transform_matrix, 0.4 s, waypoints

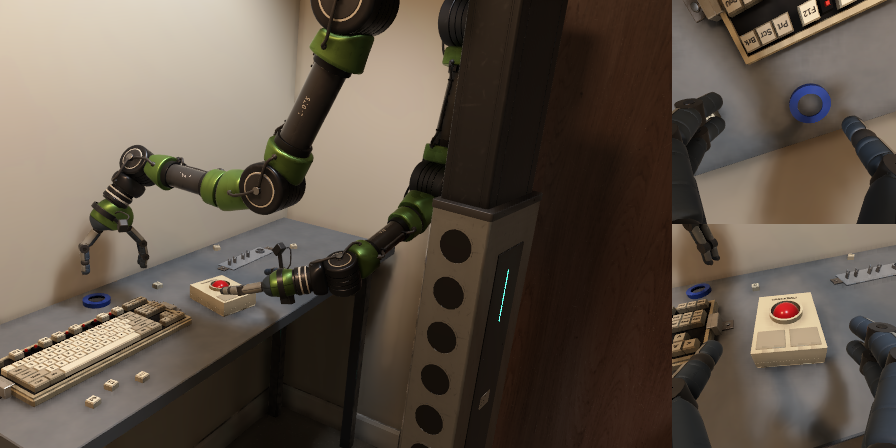R 329 201 884, 94 -4 -34, -4 -100 0, 111, tips 0 -65 145, 12 64 147, -12 64 147. L 581 381 898, -1 -1 -100, 33 94 -2, 105, tips 0 61 145, 12 -60 147, -12 -61 147. Base. Camera -537 1038 1417, 58 -76 -30, -78 -62 8
right matrix: 0.342 -0.044 0.939 0.329 -0.018 -0.999 -0.040 0.201 0.939 -0.004 -0.343 0.884; gripper: 0.111; thumb: 0.000 -0.065 0.145; index: 0.012 0.064 0.147; middle: -0.012 0.064 0.147
left matrix: -0.945 0.327 -0.012 0.581 0.328 0.945 -0.015 0.381 0.006 -0.018 -1.000 0.898; gripper: 0.105; thumb: 0.000 0.061 0.145; index: 0.012 -0.060 0.147; middle: -0.012 -0.061 0.147
base: 0.000 0.000 0.000

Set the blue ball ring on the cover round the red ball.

right matrix: 0.341 -0.044 0.939 0.329 -0.019 -0.999 -0.040 0.201 0.940 -0.004 -0.342 0.884; gripper: 0.112
left matrix: -0.926 0.377 -0.006 0.611 0.377 0.926 -0.006 0.415 0.003 -0.008 -1.000 0.877; thumb: 0.000 0.062 0.145; middle: -0.012 -0.060 0.147
